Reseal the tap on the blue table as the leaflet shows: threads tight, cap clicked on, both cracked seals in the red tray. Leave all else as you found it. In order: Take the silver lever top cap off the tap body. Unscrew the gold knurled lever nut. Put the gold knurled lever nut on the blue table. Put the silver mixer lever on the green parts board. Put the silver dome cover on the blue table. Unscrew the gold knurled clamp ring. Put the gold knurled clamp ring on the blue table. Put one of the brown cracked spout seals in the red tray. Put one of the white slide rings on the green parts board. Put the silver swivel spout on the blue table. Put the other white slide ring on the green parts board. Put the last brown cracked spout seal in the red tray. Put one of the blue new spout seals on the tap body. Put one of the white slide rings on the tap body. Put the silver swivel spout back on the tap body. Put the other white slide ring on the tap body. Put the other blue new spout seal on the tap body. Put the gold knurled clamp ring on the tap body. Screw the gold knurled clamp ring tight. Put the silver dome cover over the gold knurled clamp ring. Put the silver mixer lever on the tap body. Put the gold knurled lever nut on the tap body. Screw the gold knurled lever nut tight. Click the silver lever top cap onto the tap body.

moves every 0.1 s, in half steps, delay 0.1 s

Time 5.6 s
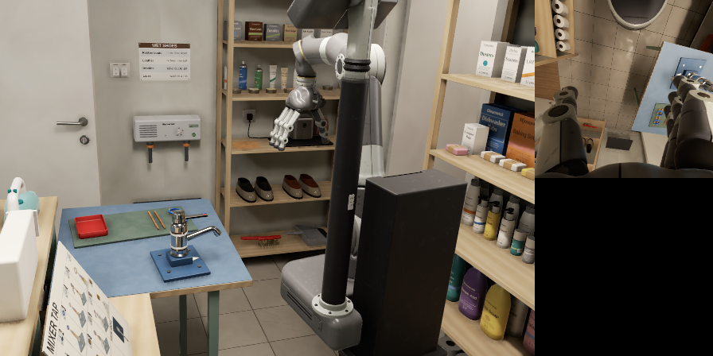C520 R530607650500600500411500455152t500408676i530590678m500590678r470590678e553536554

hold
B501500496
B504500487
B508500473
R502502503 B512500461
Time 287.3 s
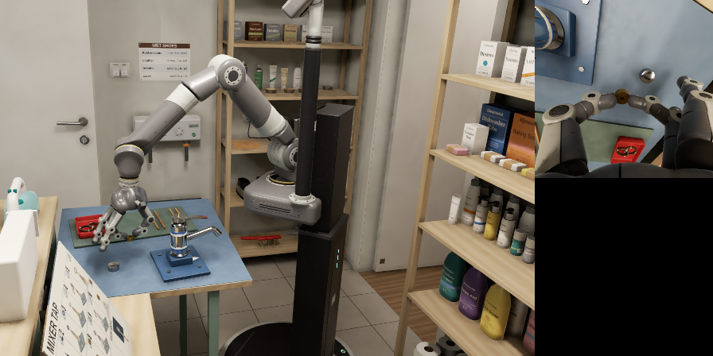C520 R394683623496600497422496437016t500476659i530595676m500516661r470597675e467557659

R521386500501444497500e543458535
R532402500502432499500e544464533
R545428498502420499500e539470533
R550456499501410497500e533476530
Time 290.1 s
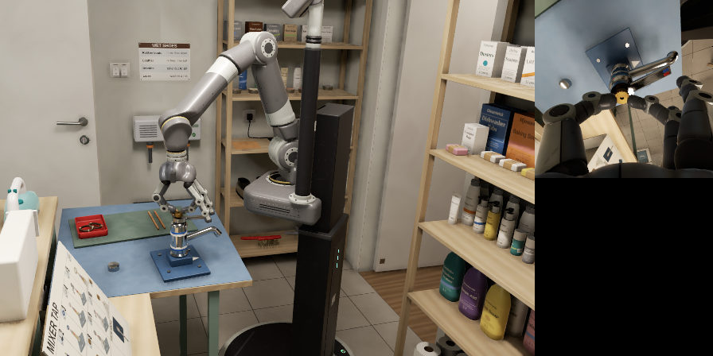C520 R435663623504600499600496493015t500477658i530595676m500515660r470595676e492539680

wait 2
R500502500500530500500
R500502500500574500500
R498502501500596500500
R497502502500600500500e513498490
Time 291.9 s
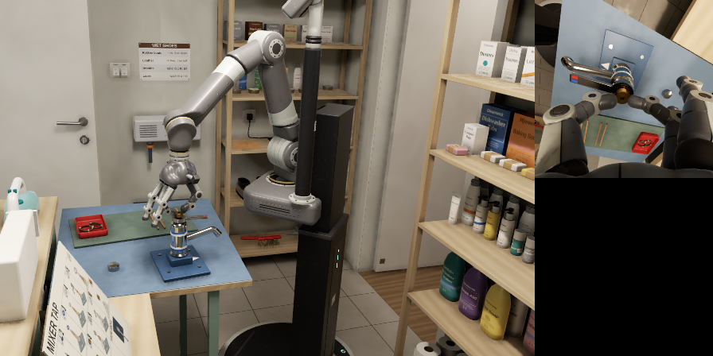C520 R434663622497600498416496445015t500477658i530595676m500516660r470594676e498538676

R504502503500594500500
R504502503500594500500
R504502503500594500500e506500485
R503502501499596498500
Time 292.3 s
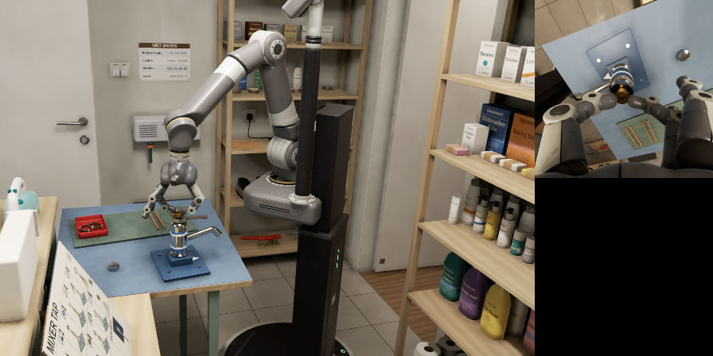C520 R433663623496600500401496515015t500477658i530595676m500516660r470594676e499538674

R504502500499598498500
R504502500500598500500
R503502498500598500500
R503502498500600500500
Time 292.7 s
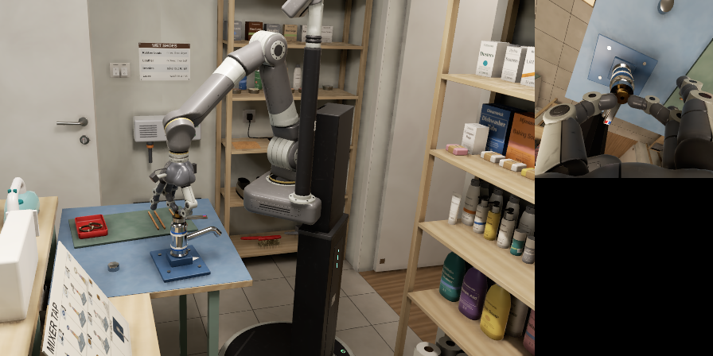C520 R434663623498600502438497578015t500477658i530595676m500516660r470594676e500538671

R503502498500602500500
R503502496500602500500
R501502497499602498500
R501502497499602498500
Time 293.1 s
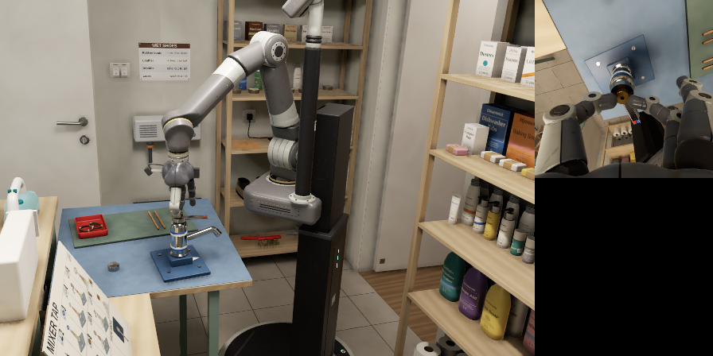C520 R434663623500600503511497599015t500477658i530595676m500516660r470594676e500538669

R500502496500594500500
R498502497500558500500
R498502497500520500500
hold
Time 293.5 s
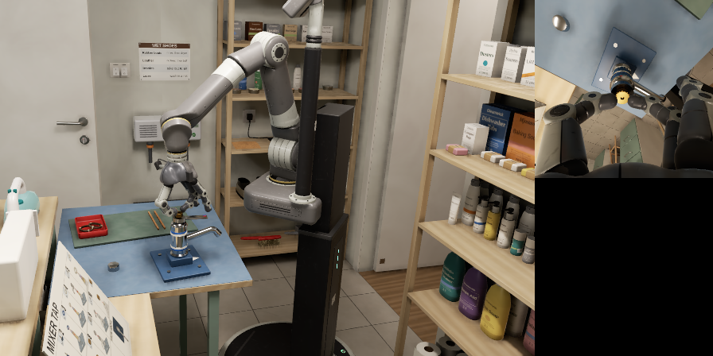C520 R434663623502600502568497573015t500477658i530595676m500516660r470594676e500539668

hold
R500500500500500500500
hold
hold
hold
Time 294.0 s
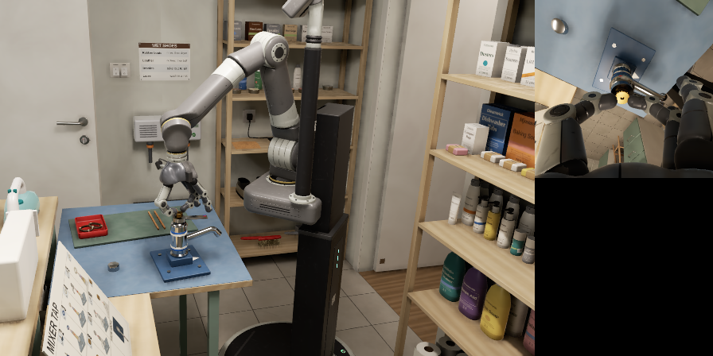C520 R435663623502600502570497572015t500477658i530595676m500516660r470594676e500539668

R499500498500502500500t500503499m500493497
R498502497t500501500m500497499
R498502497500504500500t500499500m500501500
R499502498500498500500t500498500m500502500
R499502498500458500500t500496500m500503500
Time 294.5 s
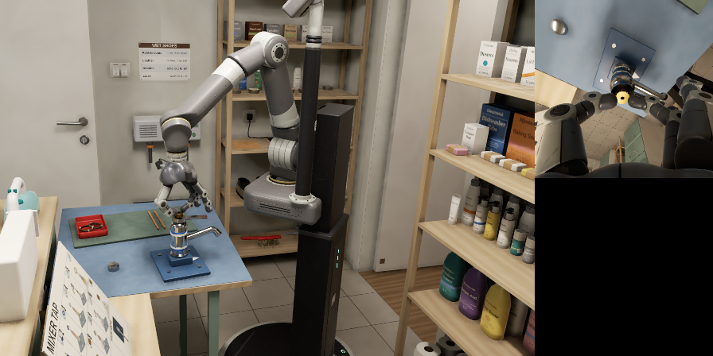C520 R434663623502600502571497570015t500478658i530595676m500517660r470594676e500539668

R498500501500416500500t500495500m500504500
R498498501500400500500t500497500m500504500
R500500500500398500500i500504498m500504500r500504498
R500500500500398500500t500501500i500516491r500516492
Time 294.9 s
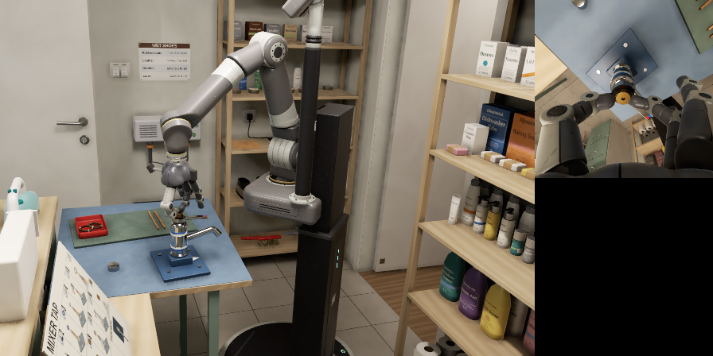C520 R434663623501600503526497597024t500473658i530595676m500521660r470594676e499539669

R501500502500398500500i500517491r500517491
R501500502500400500500i500516490r500516490
R500500500500402500500i500515489r500514490
R500500500500404500500i500512491r500513490
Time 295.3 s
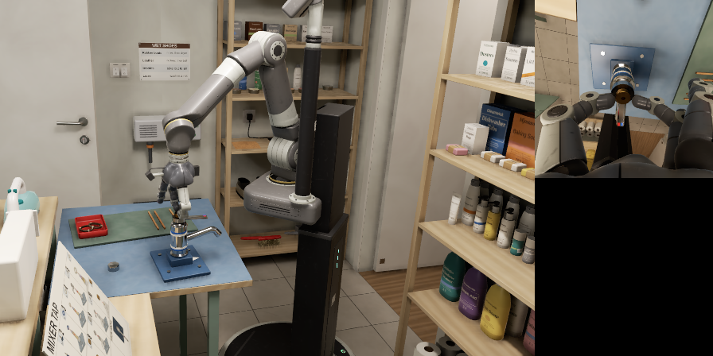C520 R434663623498600503449496586026t500474658i530611668m500523660r470611668e499538671

R501498502500404500500i500509492r500510492
R501498502500406500500i500505496
R500500500500408500500
R500500500500408500500
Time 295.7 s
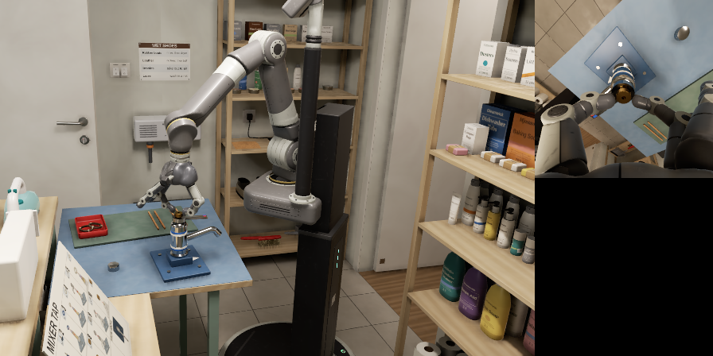C520 R434663623496600501404496527025t500474658i530623658m500523660r470623658e499538674

R500500500500408500500
R500500500500410500500
R498500501500410500500
R498500501500408500500
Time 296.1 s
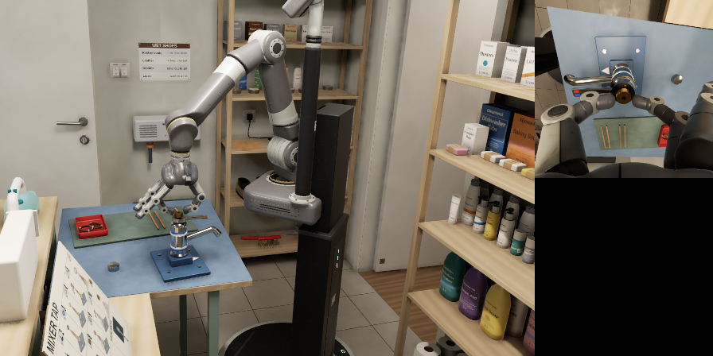C520 R434663623496600498410496457025t500474658i530625657m500523660r470624657e498537676

R500500500500408500500
R500500500500410500500e496502500
R500500500502410499500
R500500500502410499500
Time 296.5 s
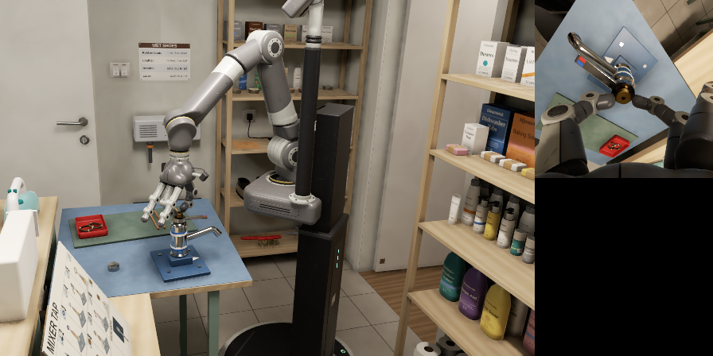C520 R434663623498600496460496408025t500474658i530625657m500523660r470624657e497537677

R501500502500408500500
R500500500500408500500
R500498500500408500500
R500498500500406500500
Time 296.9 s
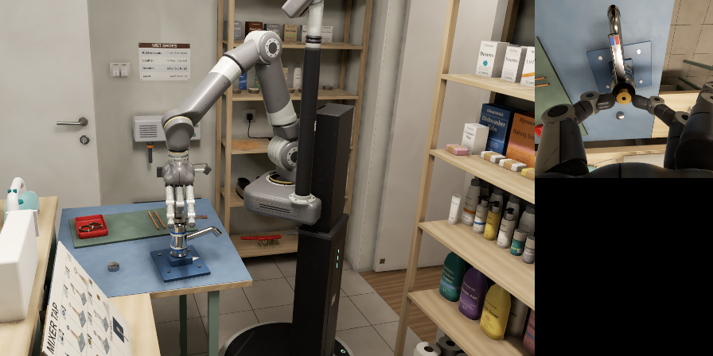C520 R434663623501600497531497405025t500474658i530625657m500523660r470624657e495538678

R500500500500404500500
R500500500500404500500t500505500m500495500
R500500500500404500500
R501500502500406500500t500505500m500495500
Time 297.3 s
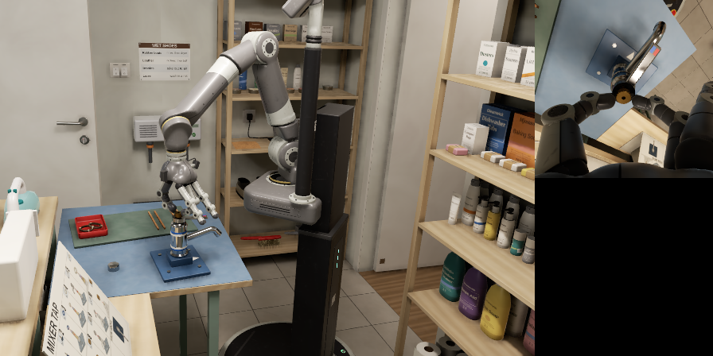C520 R434663623503600498587497451024t500475658i530625657m500522660r470624657e492539680

R501500502500438500500t500504500m500494500
Rt500498500m500494500
R499500498500502500500t500500499m500498499
R499500498500508500500t500503497i500497502m500493496r500496503
